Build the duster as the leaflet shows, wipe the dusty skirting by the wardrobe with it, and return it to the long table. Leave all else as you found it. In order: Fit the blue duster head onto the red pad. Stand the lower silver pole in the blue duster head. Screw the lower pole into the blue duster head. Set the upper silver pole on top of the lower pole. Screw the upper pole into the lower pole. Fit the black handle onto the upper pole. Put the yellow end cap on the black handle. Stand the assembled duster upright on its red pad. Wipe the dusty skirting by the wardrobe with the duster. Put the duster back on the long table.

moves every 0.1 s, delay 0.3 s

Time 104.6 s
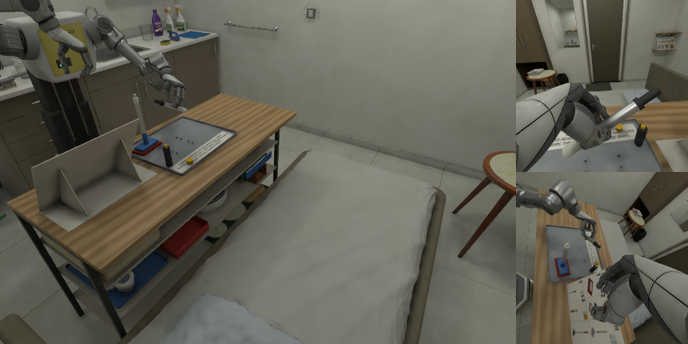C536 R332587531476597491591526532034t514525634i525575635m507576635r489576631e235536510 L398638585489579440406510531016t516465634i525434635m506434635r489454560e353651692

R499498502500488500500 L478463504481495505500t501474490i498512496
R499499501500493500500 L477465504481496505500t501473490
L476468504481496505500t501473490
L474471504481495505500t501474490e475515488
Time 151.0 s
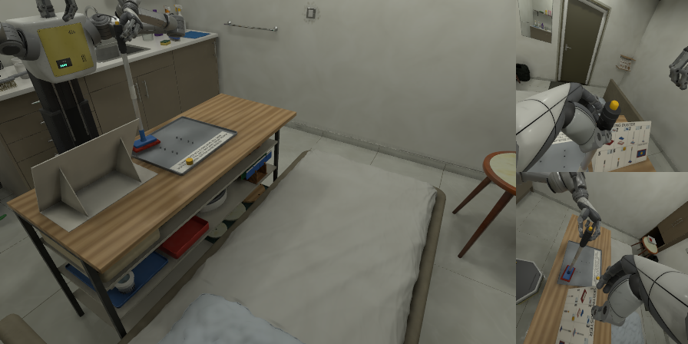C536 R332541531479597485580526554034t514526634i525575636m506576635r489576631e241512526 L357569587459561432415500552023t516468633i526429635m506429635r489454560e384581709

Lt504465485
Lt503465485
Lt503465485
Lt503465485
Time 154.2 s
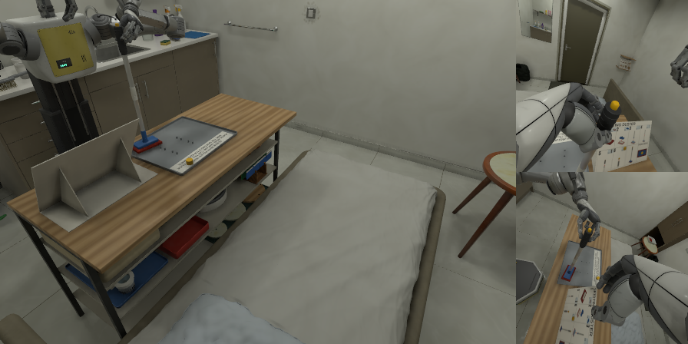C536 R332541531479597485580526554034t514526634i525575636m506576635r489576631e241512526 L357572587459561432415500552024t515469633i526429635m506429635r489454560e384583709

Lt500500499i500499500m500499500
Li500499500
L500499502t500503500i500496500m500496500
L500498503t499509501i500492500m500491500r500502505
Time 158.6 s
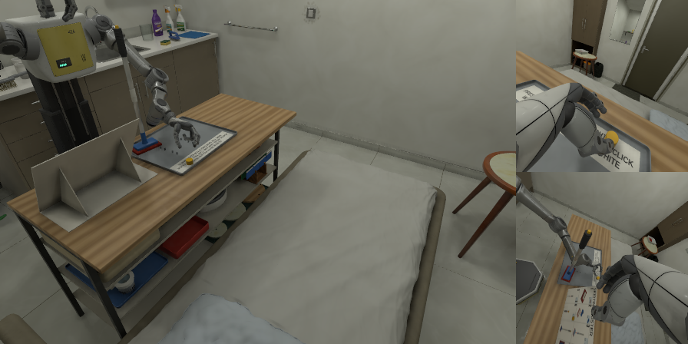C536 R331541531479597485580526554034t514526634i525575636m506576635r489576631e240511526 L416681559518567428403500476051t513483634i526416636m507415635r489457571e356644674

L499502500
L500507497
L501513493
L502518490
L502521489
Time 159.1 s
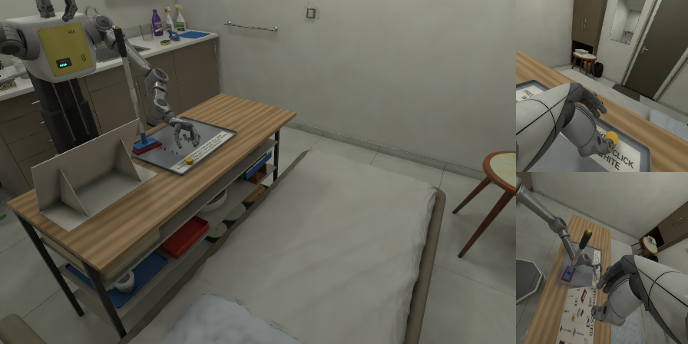C536 R331541531479597485580526554034t514526634i525575636m506576635r489576631e240511526 L416682559517567428403500477051t513483634i526416636m507415635r489457571e356644673

L502521489500499500500
L501517490
L501512492e493495479
L500506496
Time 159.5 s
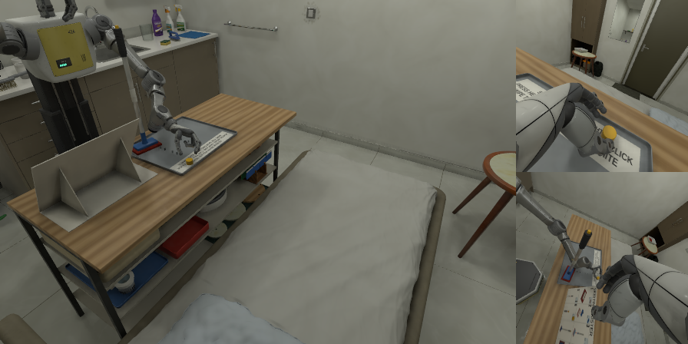C536 R331541531479597485580526554034t514526634i525575636m506576635r489576631e240511526 L417690554517567428403500476051t513483634i526416636m507415635r489457571e351645665

L500501500
hold
Lt500498500i500502500m500501500
Lt501495500i500505500m500505500
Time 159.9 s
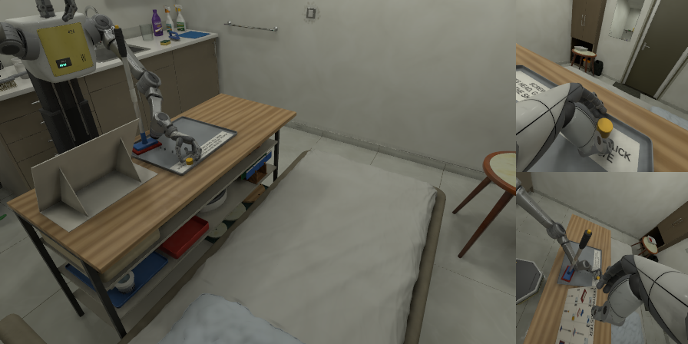C536 R331541531479597485580526554034t514526634i525575636m506576635r489576631e240511526 L418695551518567428403500476051t513483634i526416636m507415635r489457571e349644660

L500499501t501492500i500509500m500508500
Lt502490500i500510500m500510500
Lt502490500i500511500m500511500
Lt500497500i500505500m500505500
Lt500501500i500501500m501500500
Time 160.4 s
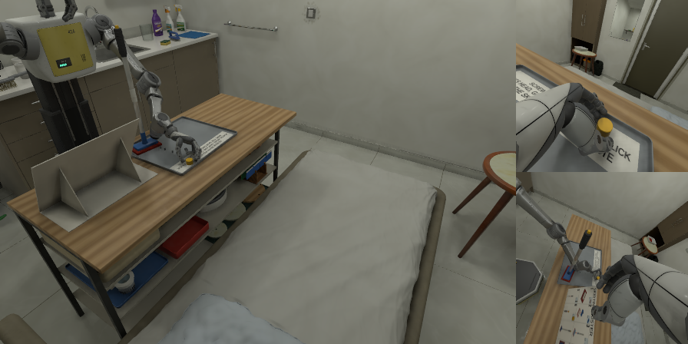C536 R331541531479597485580526554034t514526634i525575636m506576635r489576631e240511526 L418696551518567428403500476038t514477634i526423636m507422635r489457571e349644659

Lt501484495i499507497m500506497r500500499
Lt503467488i498515495m499514494r500500497
Lt505458481i497521492m499520491
Lt505460482r500500497
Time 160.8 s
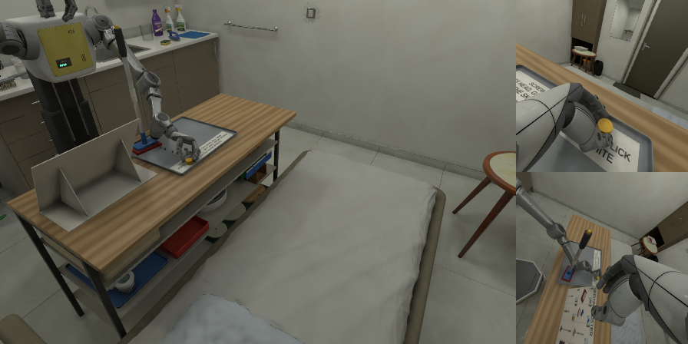C536 R331541531479597485580526554034t514526634i525575636m506576635r489576631e240511526 L418695551518567428403500476029t515473634i526428636m507427635r489457571e349644659

Lt504461482i496522492m499522490r500500497
Lt504463483i497517494m499524489r500500497
Lt503465485i497516495m499523490r500500497
Lt503468487i497515495m500522491r500499497
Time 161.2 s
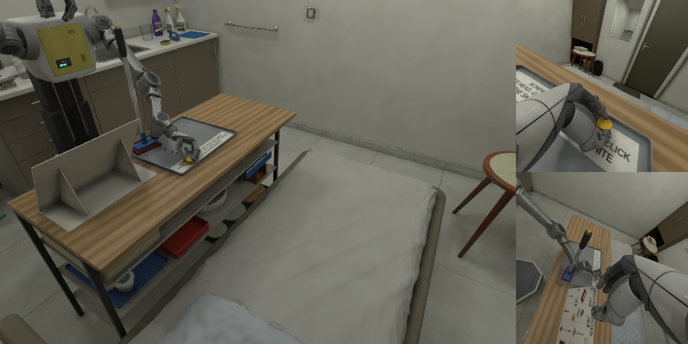C536 R331541531479597485580526554034t514526634i525575636m506576635r489576631e240511526 L418695551518567428403500476021t516467633i526433634m507427635r489457568e349644660

L499500502t502473490i498511496m499518493r500499497
L499496502t501477492i498509497m499515495r500499497
L499490501t501480493i498507497m499514495r500499498
L499477502500501500500t500482495i499506498
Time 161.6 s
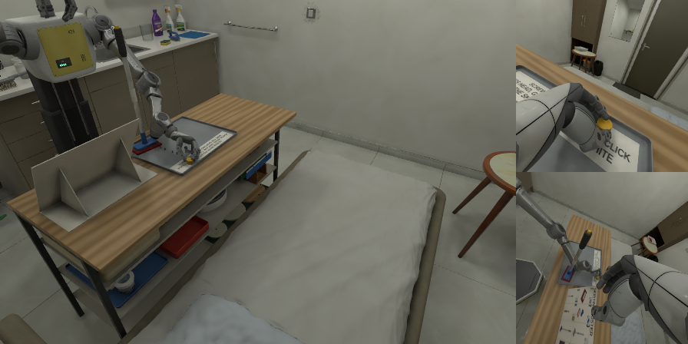C536 R331541531479597485580526554034t514526634i525575636m506576635r489576631e240511526 L418695551518567428403500476021t516467633i526434635m507427635r489456564e349644660

L498465502500502500500t500484495i499506498r500498499
L497454504500504500500t500480494i499508498m500516494e520487516
L496446504500506500500t500479493m500516493e524482518
L495443505500508500500t501477493i498509497m500518493e525479520
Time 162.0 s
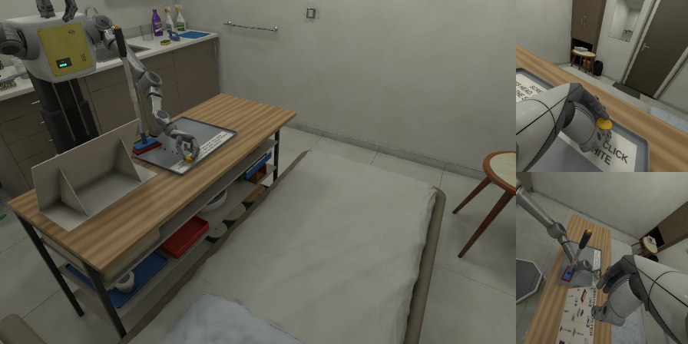C536 R332541530479597486580526554034t514526634i525575636m506576635r489576631e240511526 L418689551517567428403500477021t516467633i526433635m506427636r489455561e353643663

L494442506500510500500t500478493m500517493e525477520
L492441506500511500500t500479493e525474520
L490442507500512500500t500479494i499508498m500516494e524472518
L489442508500512500500t500479494e522471517
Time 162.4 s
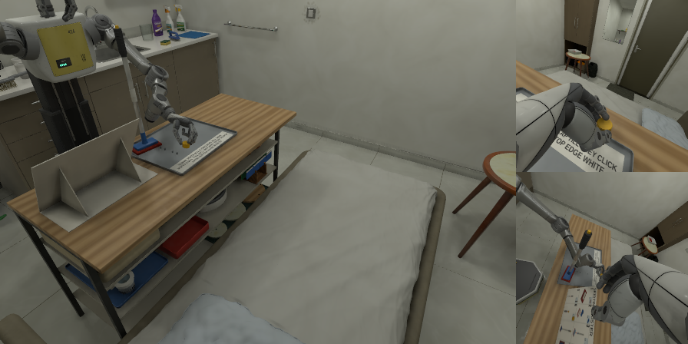C536 R331541531479597485580526554034t514526634i525575636m506576635r489576631e240511526 L416667552511567427401500485021t516468633i525434635m506427635r489453560e363635672

L488442509500511500500t500480494i499507498e521469516
L487442509500511500500t499481494i499506498m500513495e520467515
L486442510500511500500t499484495i499504498m500512495e518466515
L485443510500512501500t498487496i499503499m500511496e516465514
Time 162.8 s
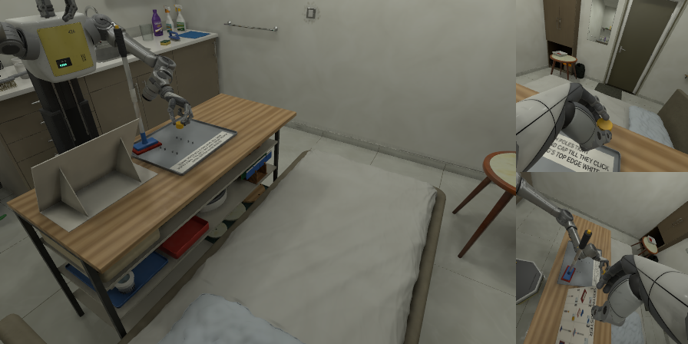C536 R331541531479597485580526554034t514526634i525575636m506576635r489576631e240511526 L411643555499567426400501501021t516468634i526434635m506427636r489453560e372623680

L484444511500512501500t498488496e515462514
L483444511500511500500t498487496m500513495e513463513
L482444512500511500500t498484496i499504499e511463512
L481445512500511501500t499483495m500514494e510461511
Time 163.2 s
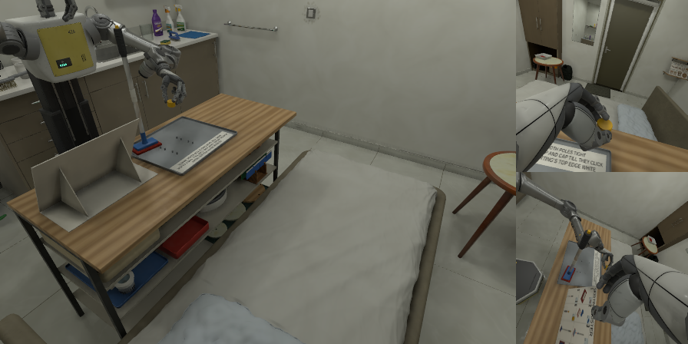C536 R331541531479597485580526554034t514526634i525575636m506576635r489576631e240511526 L405620559487567427402500517022t515468634i526434635m506427636r489453560e379609687

L480446512500511501500t499483495m500514495
L479446513500512500500t498484495
L478446514500512500500t498484495m500513495
L477448514500511500500t498484495
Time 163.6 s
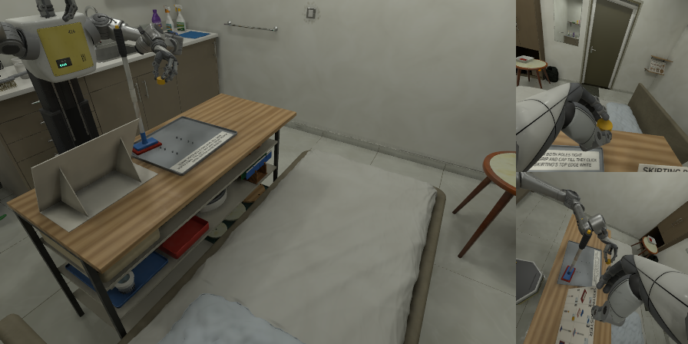C536 R331541531479597485580526554034t514526634i525575636m506576635r489576631e240512526 L397597563476567430405500532022t515468634i525434635m507428635r489453560e384593692

L476448515500511500500t498485496
L474450516500511500500t498485496e500467508
L472451516500511500500t498485496i500503499e499467506
L470454518500510500500t498485496e498470506
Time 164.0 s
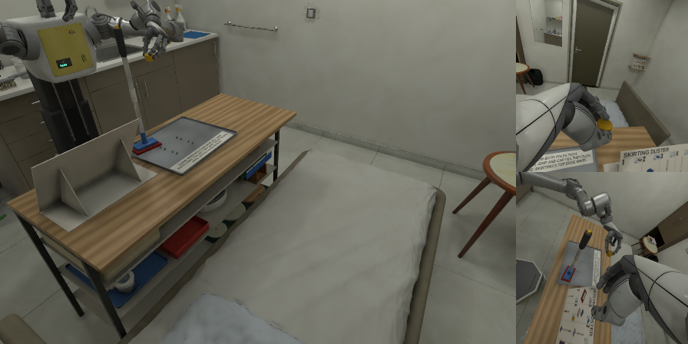C536 R331541531479597485580526554034t514526634i525575636m506576635r489576631e240512526 L387576569465567434412501547022t515469634i525434635m507428635r489453560e385579696

L467459520500510500500t498486496m499512496
L463468521500508500500t498486496i499502499
L463478522500505501500t498486496
L467490520500503501500t497486496
